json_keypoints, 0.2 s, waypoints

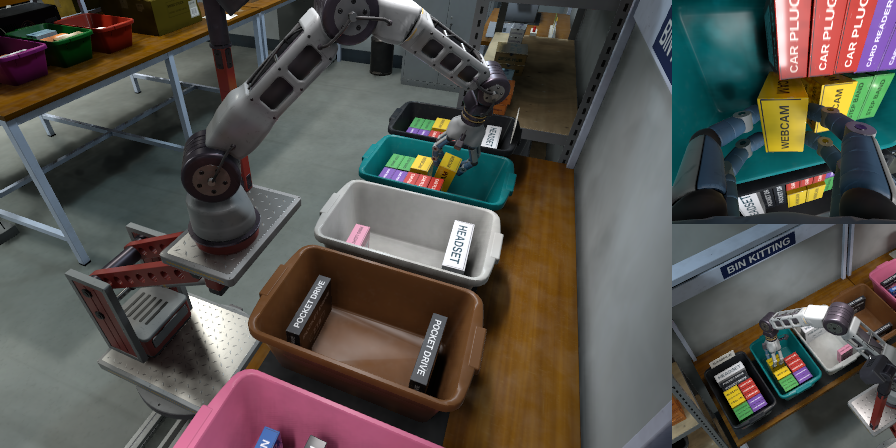R 728 416 133, -21 16 -96, -98 2 22, 45, tips 18 -31 146, 18 30 146, -18 30 146, -18 -31 146. Base. Camera 836 -613 731, -31 70 -64, 92 40 0
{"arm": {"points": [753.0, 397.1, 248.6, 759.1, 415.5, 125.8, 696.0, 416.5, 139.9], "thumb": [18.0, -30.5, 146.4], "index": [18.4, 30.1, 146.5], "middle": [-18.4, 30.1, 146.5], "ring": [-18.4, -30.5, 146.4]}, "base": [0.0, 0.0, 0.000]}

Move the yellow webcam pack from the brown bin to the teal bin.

{"arm": {"points": [750.8, 396.6, 234.7, 749.7, 415.2, 113.6, 701.1, 416.0, 124.3], "thumb": [18.0, -22.2, 144.6], "index": [18.4, 17.6, 143.9], "middle": [-18.4, 17.4, 144.0], "ring": [-18.4, -17.6, 143.8]}, "base": [0.0, -0.2, 0.000]}
